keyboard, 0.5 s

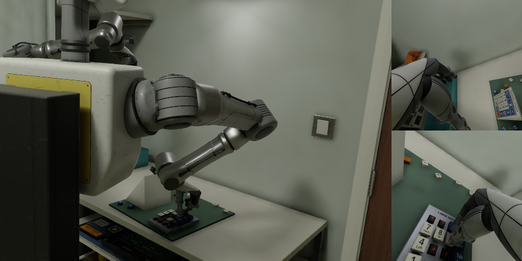R 1 580 1270, 0 100 0, 78 0 62, 0, tips 18 43 122, 20 55 123, 7 47 75, -10 44 66. L -253 128 1415, 0 100 0, -32 0 -95, 104, tips 9 10 133, 25 -112 135, 6 -113 135, -11 -113 131. Base. Camera 621, 1 20 98, 100 -7 0

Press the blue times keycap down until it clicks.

R> a1 f15 thumb 1 1 0 index 1 -2 -1 middle 0 0 -3 ring 0 0 -2
